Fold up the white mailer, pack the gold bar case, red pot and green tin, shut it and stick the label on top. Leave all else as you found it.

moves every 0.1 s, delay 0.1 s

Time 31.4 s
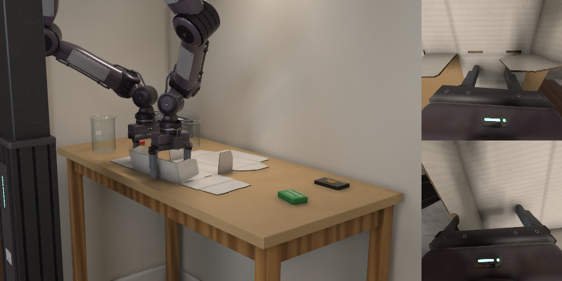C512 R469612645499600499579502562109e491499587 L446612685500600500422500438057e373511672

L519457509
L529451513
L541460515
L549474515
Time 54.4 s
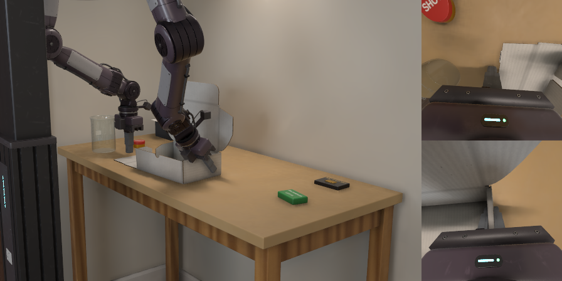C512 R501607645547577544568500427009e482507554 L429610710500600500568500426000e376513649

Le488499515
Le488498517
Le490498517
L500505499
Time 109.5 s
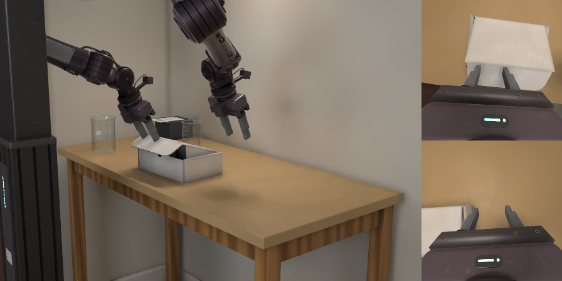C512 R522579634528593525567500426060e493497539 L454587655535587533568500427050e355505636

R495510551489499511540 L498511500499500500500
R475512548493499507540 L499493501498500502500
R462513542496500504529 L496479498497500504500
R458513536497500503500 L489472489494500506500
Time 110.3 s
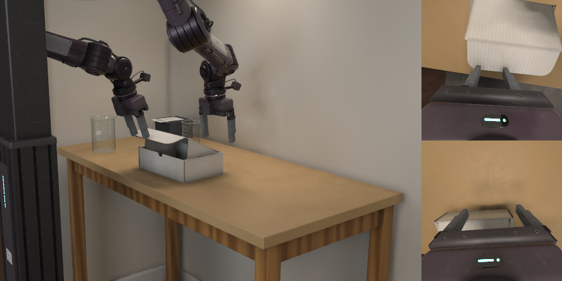C512 R505589669508599507568500427110e485503586 L445583648522595520568500427050e353502633

R497501501500500500500 L489518489494500508500
R500500499 L496510495497500504500
L498503498
hold
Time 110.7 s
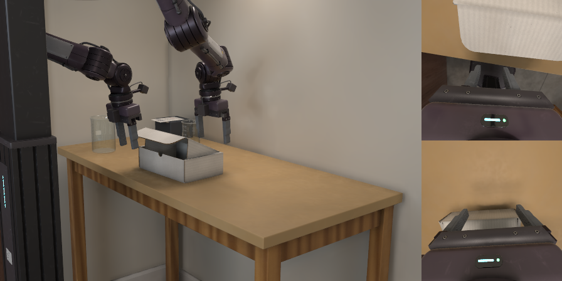C512 R502590672508599507568500427110e484502589 L439589642511599511568500427050e354502631

hold
hold
R499499499
R499499498
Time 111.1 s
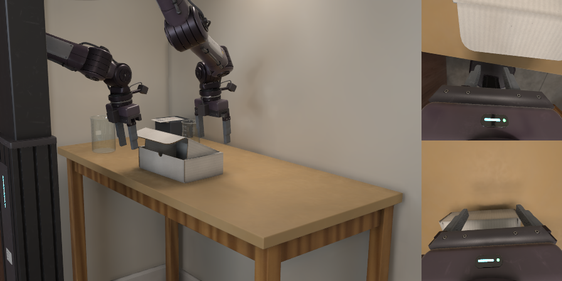C512 R502590672508599507568500427110e484502589 L439589642511599511568500427050e354502631

hold
hold
hold
R498507500500501500500
R497515500500502500500 L500499500
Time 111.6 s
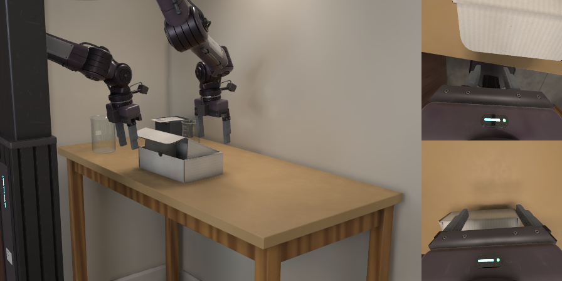C512 R502590671508599507568500427110e484502588 L439589642511599511568500427050e354502631

R494518500 L504497505499500500500
R491517498 L508494509499501501500
R489512496 L509492511499502501500
R490505494 L508493510
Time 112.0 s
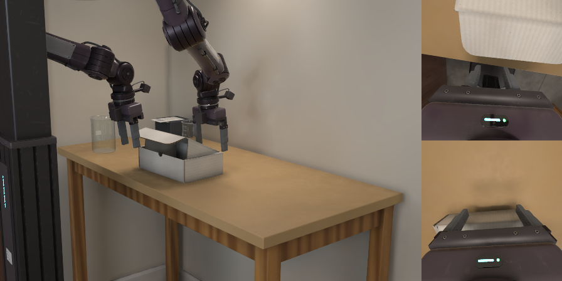C512 R500597671508599507567500426110e482502591 L441588644511599510568500426050e356503632

R493501494 L508498508
L508504507
R499499498 L508510507
L508515507
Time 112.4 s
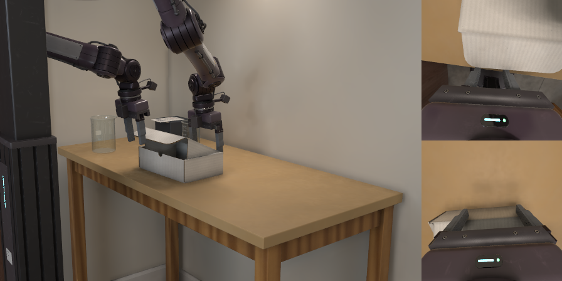C512 R497599669508599507567500426110e482504588 L445588649511599509567500426050e360506633

L510514510501500499500
L514510513
R499500499500500500500 L518505516502500498500
L519501518503500497500
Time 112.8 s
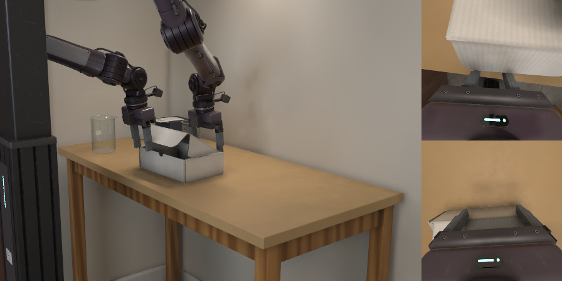C512 R497599670508599507566500425110e482504588 L449593653511599510567500425050e364507633

L519501517504500496500
R499497498 L516505515504500495500
R502486496e505500494 L510510509504500495500
R504474491e507502486 L504514504504499495500
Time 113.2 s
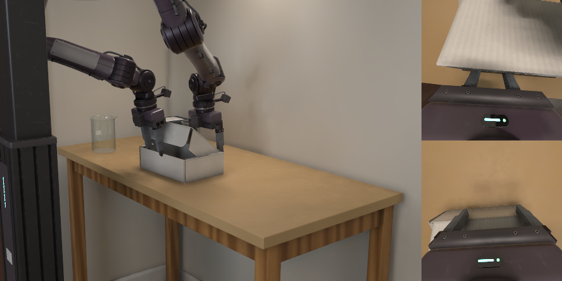C512 R498598670508599507566500425110e482504588 L457595659516598514566500425050e369509634

R504465480501500499500 L501509500
R503463467502500498500 L499503499501500499500
R501467455504500496500
R496475449504500495500
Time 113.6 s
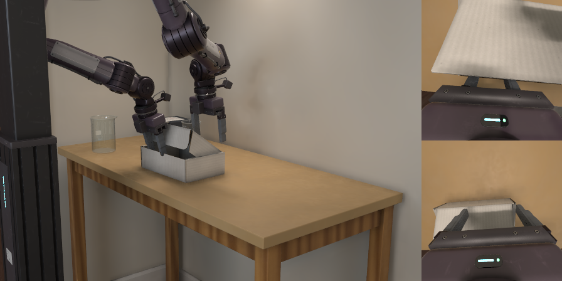C512 R499583659511599510566500425110e483508568 L459598661521596518566500425050e369509633

R485482449503500496500
R476489454502500498500
R478502469501500499500
R485513485
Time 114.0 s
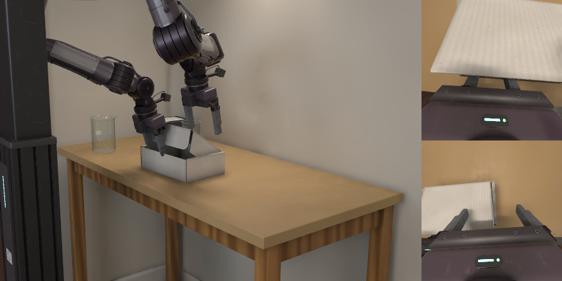C512 R492577638515598514567500425110e481506546 L458599660521596518566500425050e369509633

R491517493e510494495
R493517494 L500497501
R495512496 L499489499
R496509497 L496480496
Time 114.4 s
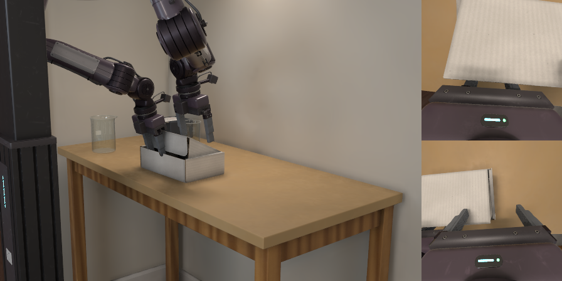C512 R489582636515598515566501425110e484504544 L458598660520596518566500425050e369509633

R497507497 L491478492501499498500
R497508497 L486478492504500497490
R496511497 L484472506508506497500
R496515498 L483468524512512498500
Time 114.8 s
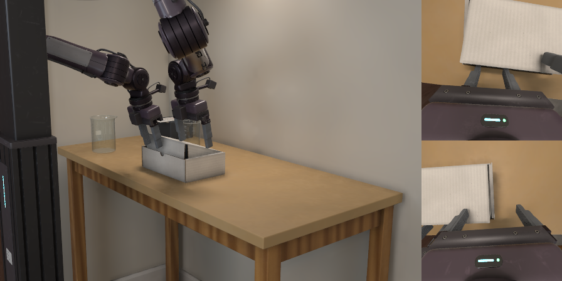C512 R489585635515598514566501425110e484504544 L455590658522595520566501425050e363507633

R497518498 L486476544514516501500
R498518499 L490488559515519503500
R499516500 L493493565516520503500
R499511500 L493493565517520504500
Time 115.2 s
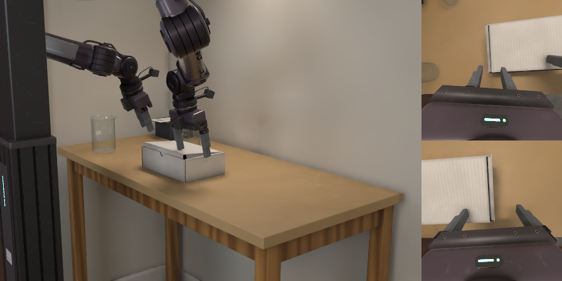C512 R487593634515598514566501425110e486504545 L450580675528590533548517414040e352505646

R499506500 L493492564517521504500
R499500500 L492492563516521503500
R500485500499499500500 L492493562516520503500
R502470503499496500460e501499497 L493494563516520503500
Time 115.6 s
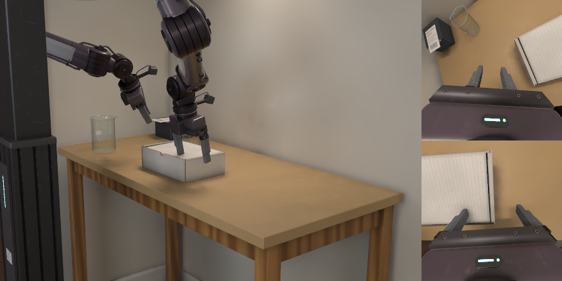C512 R487595634515598514566501425110e486504546 L447577704536582545518541411040e345501663

R510471510499485500460 L493494563516520504500
R517480518498473500460 L493496562516520504500
R521488523497468501460 L494501561515519503500
R522491523497468501460 L493507561515519503500
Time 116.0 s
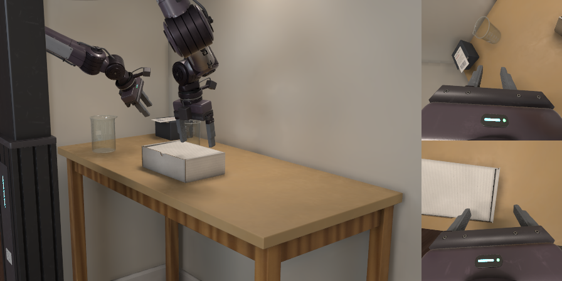C512 R491585638512598516581499442092e488503549 L444575731546573551489562422040e342495679

R520492522498469501460 L493512559515519503500
R518492520498470501460 L493517556515518503500
R515493516498475501500 L494522551514517503500
R512495511499482501500 L495524546512516503500
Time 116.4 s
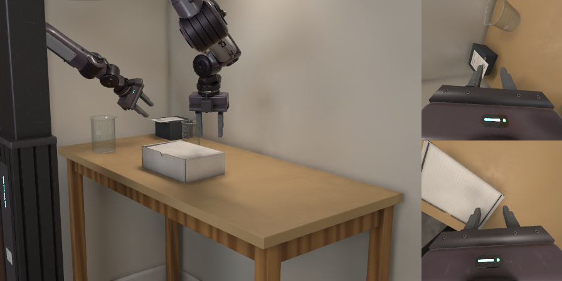C512 R501581650502599515600499491036e497499564 L441582761559562551464577448040e351493694

R506498505499491500500 L495520537510512502500
L496514526507509502500
R499499498500500500500 L497507513504505501500
hold
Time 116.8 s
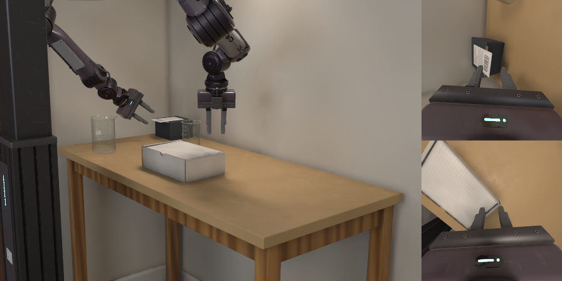C512 R504580652500599514600500503030e498498567 L440590776566558548455582464040e362495698

hold
hold
hold
hold
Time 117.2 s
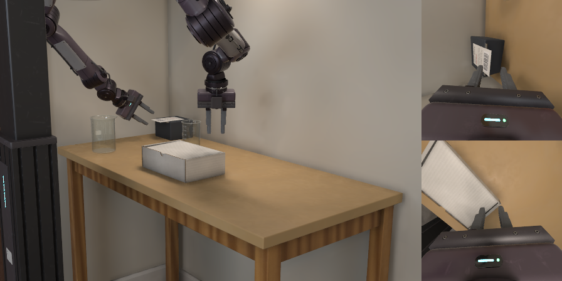C512 R504580652500599514600500503030e498498567 L440591777566557548454582466040e363496698

hold
L499498497
hold
hold
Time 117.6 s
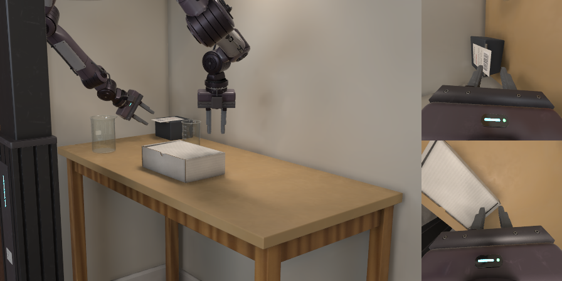C512 R504580652500599514600500503030e498498567 L439591776566557548454582466040e363496698

hold
hold
L505502503
L510504507
L513505509
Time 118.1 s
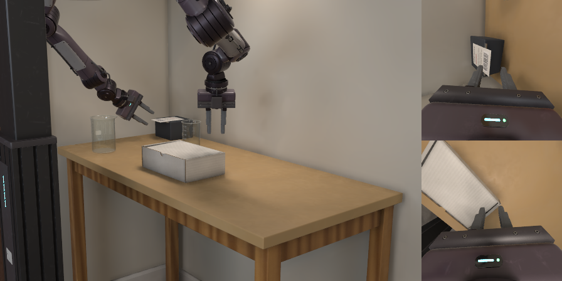C512 R504580652500599514600500503030e498498567 L441592778566557548454582466040e367497699

L513505509500499500494
L513503508
L511500507501500501460
L506496503
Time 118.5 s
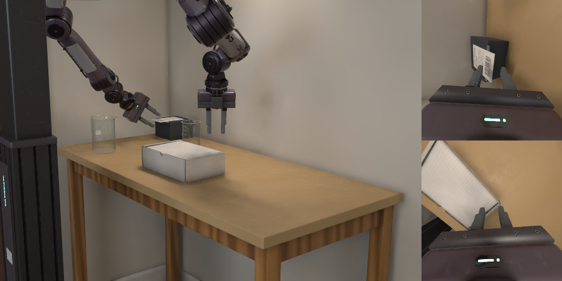C512 R504580652500599514600500503030e498498567 L446594782566557549455582465040e375498700

L502493500500500500500
L500493499
L500493499
hold
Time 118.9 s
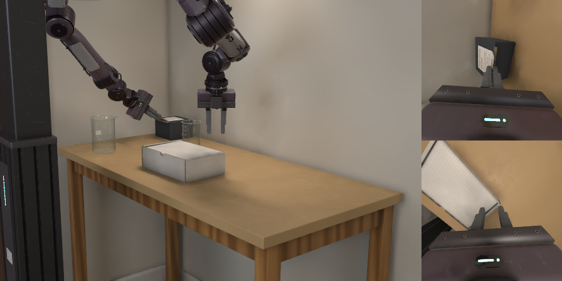C512 R504580652500599514600500503030e498498567 L449591783566556549455583467000e376497701

L498501498
hold
hold
L498498498
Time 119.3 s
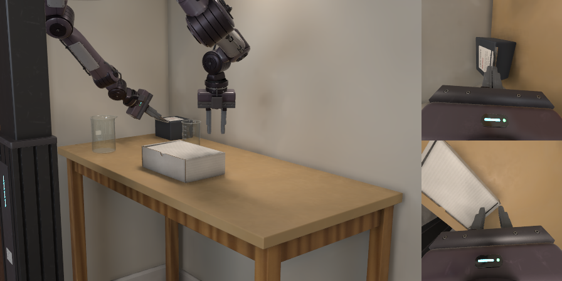C512 R504580652500599514600500503030e498498567 L448591783566557549455582466000e375497701

L498493498
L499484499
L500475499
L503465500
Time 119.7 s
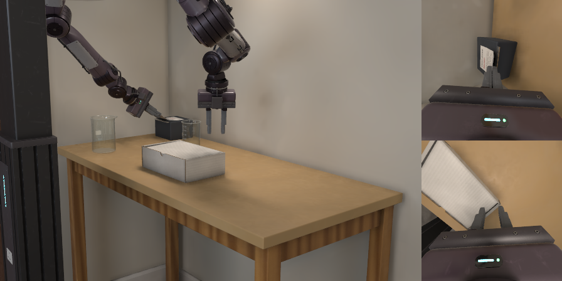C512 R504580652500599514600500503030e498498567 L448587783566557549454582466000e368495702

L505459500
L508457491
L510462476
L511476457
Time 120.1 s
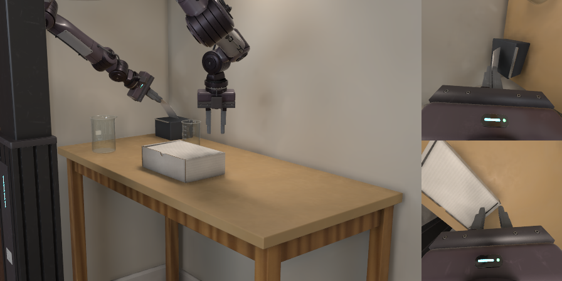C512 R504580652500599514600500503030e498498567 L450572782566557549454582466000e359489704

L513489442500499500500
L515496435
L515498435
L515500435500499499500
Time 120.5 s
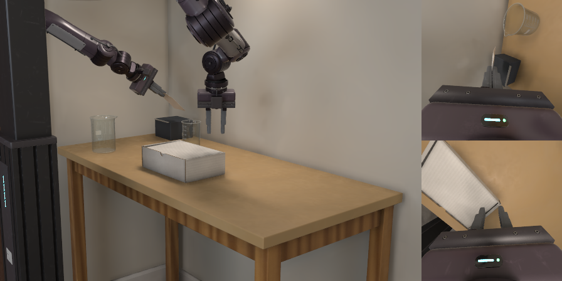C512 R504580652500599514600500503030e498498567 L456565760565558549454581465000e349487700

L515500436
L515499436
L514499436501500500500
L514500436501499500500
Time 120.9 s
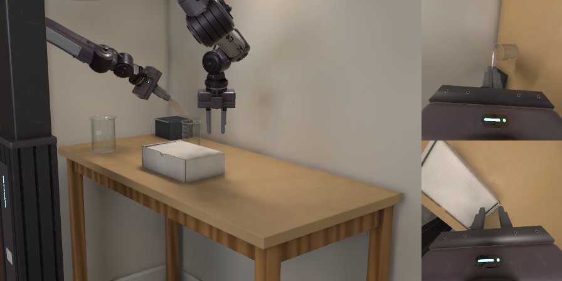C512 R504580652500599514600500503030e498498567 L462565732565558550455582464000e348492691

L514501435
L515502436
L514503437500499500500
L514505437
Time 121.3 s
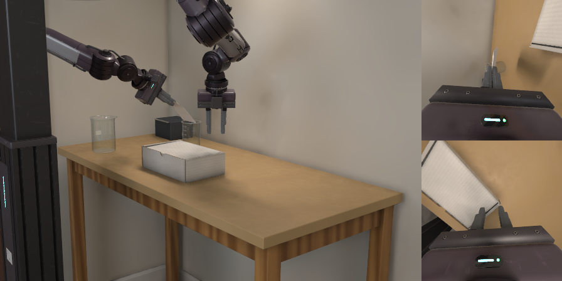C512 R504580652500599514600500503030e498498567 L468566704564558551455582464000e352501678

L514507437
L514508439
L512509443500499500500
L510507453
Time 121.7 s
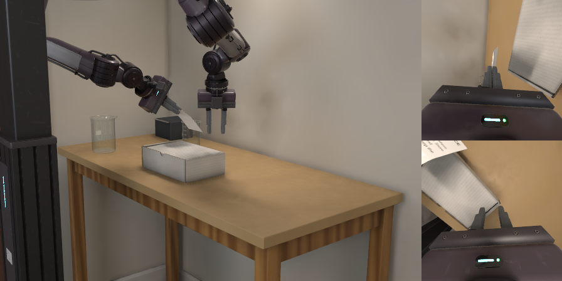C512 R504580652500599514600500503030e498498568 L475569677564558551455582464000e361509661

L507505465
L503503482
hold
hold
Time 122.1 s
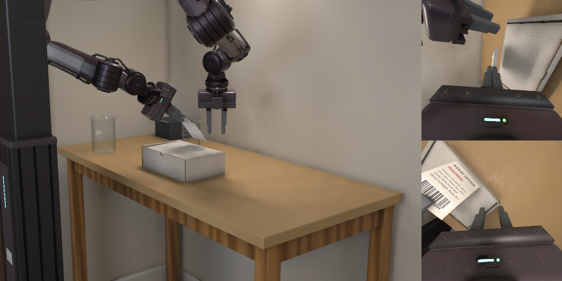C512 R504580652500599514600500503030e498498568 L478571662563558552455582464000e367511651

hold
L499499500
hold
hold
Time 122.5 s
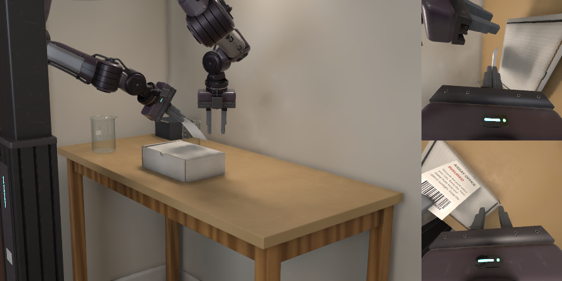C512 R504580652500599514600500503030e498498568 L478571662563558552455582463000e367511651

L498500500
hold
hold
hold
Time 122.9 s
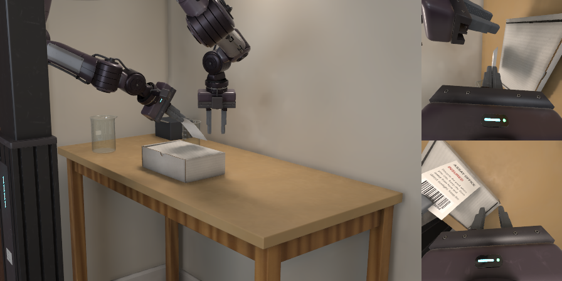C512 R504580652500599514600500503030e498498568 L478571662563558552455582463000e367511651

L498506499
L497513498
L495518497500499499500
R498500501 L493521495
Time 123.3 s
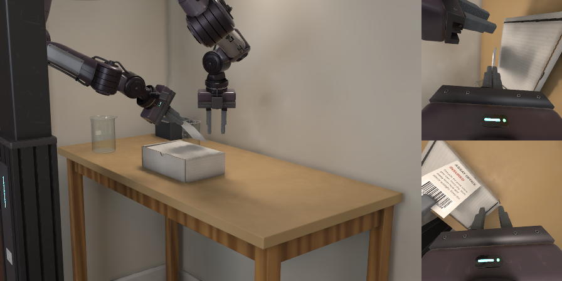C512 R504580652500599514600500503030e498498568 L477574661563558552455582464000e367511651

R491503508 L490522493500500500500
R481507518499501500500 L489521492
R472511527497502500500 L490521492
R467515532497502499500 L492520494
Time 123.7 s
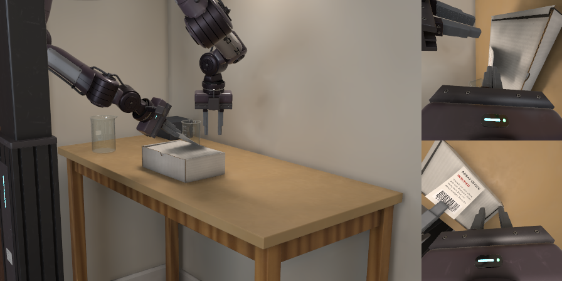C512 R500582656499599513600500502030e497499572 L474584659563557552456582463000e368512648

R468523530498501499500 L494517497
R474530522498501500500 L496512497
R486523511 L497506498
R495512503
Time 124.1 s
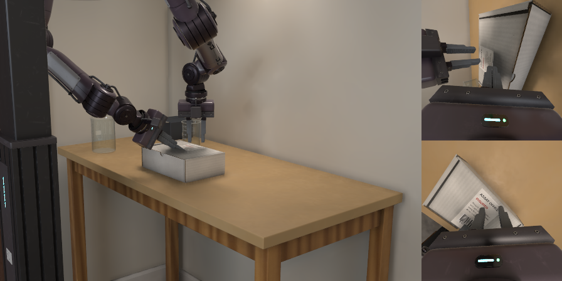C512 R487592668500600509600500500030e488501587 L472591657563557552456582463000e371512646

R500505499
R500505499 L499499499500500500510
L499499499500500500509
hold
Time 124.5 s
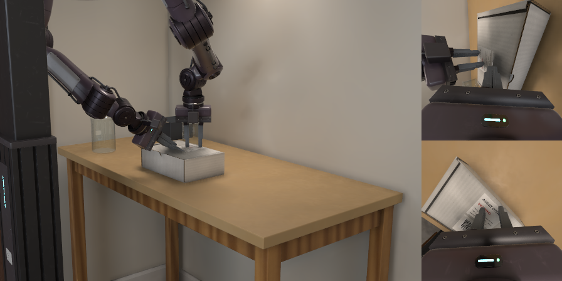C512 R486595669501600509600499500030e487500589 L471592657563557552456582463000e371512646

hold
L499500498
hold
hold
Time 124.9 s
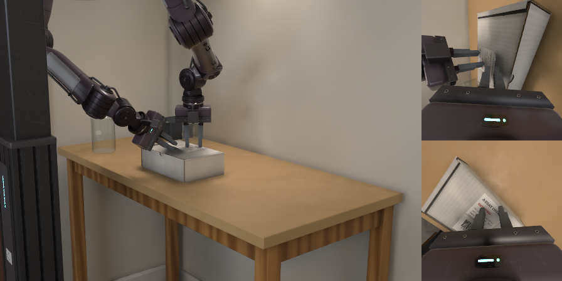C512 R486595669501600509600499500030e487500590 L471592657563557552456582463008e371512646

hold
L489499491
L478500483500501500492
L472504481497506497500
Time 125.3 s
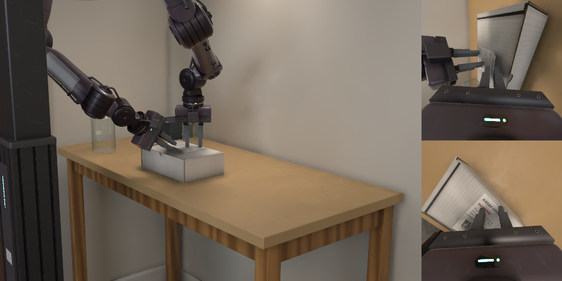C512 R486595669501600509600499500030e487500590 L470592655563557552456582463008e370512645

L471509485494511495500
L476520492493513494500
R499505498500502501500 L486528499493513494500
R498504497501508501500 L497527505495509496500
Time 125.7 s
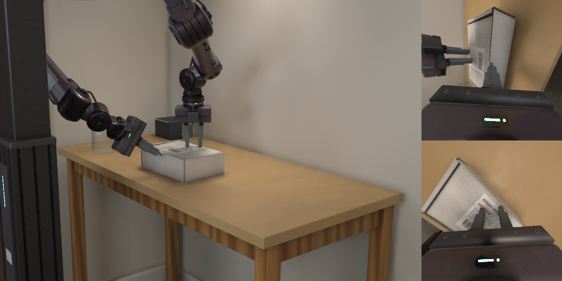C512 R486595669501600509600499500030e487500590 L458596648573556539456582464000e360509651

R496504496502514501500 L505521506
R493504492502513501500e498506488 L505511502
R488504488502511501500e498506486
R484504484502511501500 L499499499
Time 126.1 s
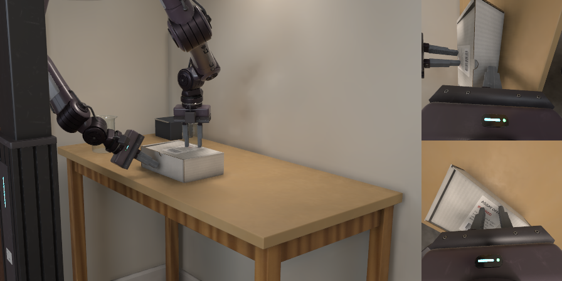C512 R486595669503599511599499484030e486502586 L459606651578555531456582463000e363510654

R481505482501513501500
R481505481501515501500
R479505480501516501500
R479505480501516501500
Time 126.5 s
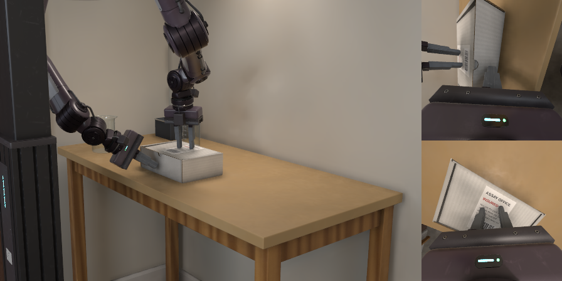C512 R479595663507599513593499463030e483507575 L458606650577555531456582463000e362510654

R478505480501516501500
R480505481501514501500
R482505483501512501500
R486505486500509501500
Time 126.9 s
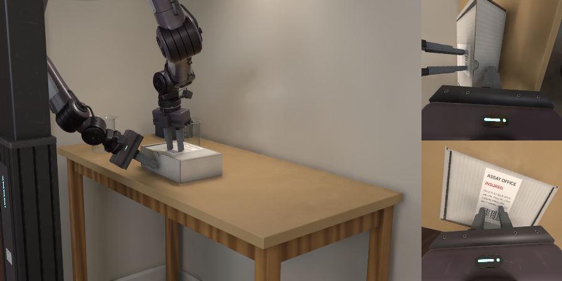C512 R472595658510598514584499446031e481508569 L458606650577556531456582463000e363510654

R490505490499506501500
R494505493
hold
hold
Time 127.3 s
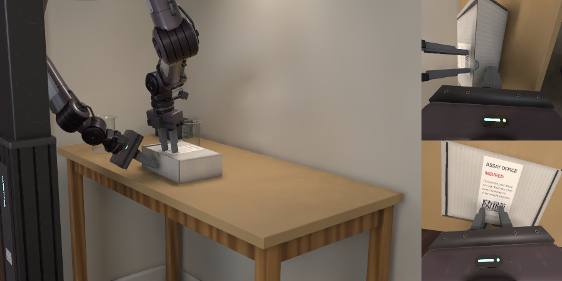C512 R469595655512598514579499438030e479509566 L458606650577555531456582463000e363510654

R499489493501502500500 L491491501500500500530
R503474488502504499530 L480482504500500500540e477491516
R520470479503506499500 L469475511500500500540
R536476467502507500500e506493461 L466470522500500500540
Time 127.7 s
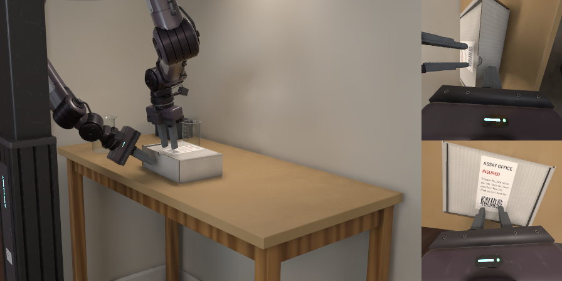C512 R469590652513598515577499436030e479509562 L454602652577556531456582463000e358508657

R545482460500506500500e506491460 L469470534500500500540
R548486458500506500500 L474472541500500499540
R547489459500507500500 L477474542501500499540
R545490462500507500500 L478476539501500500540
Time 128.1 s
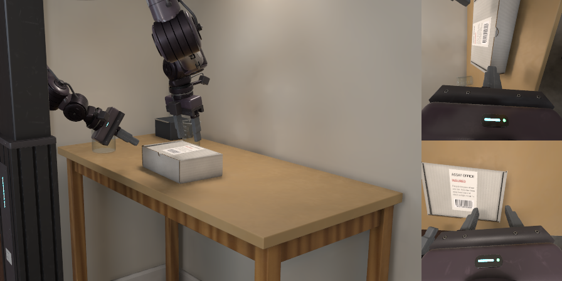C512 R487582637515598515570500429060e481506545 L441589665577556530456582463000e343498672

R536491468500505499500 L482481531500500500540
R525493476500503499500 L487486522500500499540
R513496487500502500500 L493492511500500499538
hold
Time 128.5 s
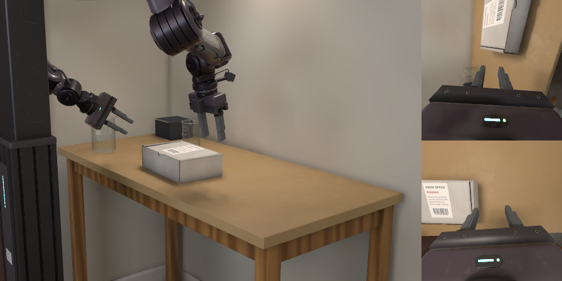C512 R504578622516598514564500423060e481501533 L433580680577555531456582463044e336486685

L500500500
hold
hold
hold
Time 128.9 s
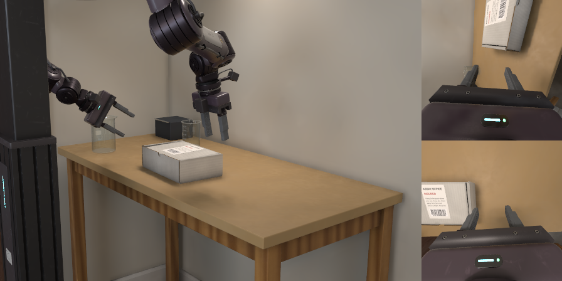C512 R504578622516598514564500423060e481501534 L433580680578555530456582463060e336486685

hold
hold
hold
hold
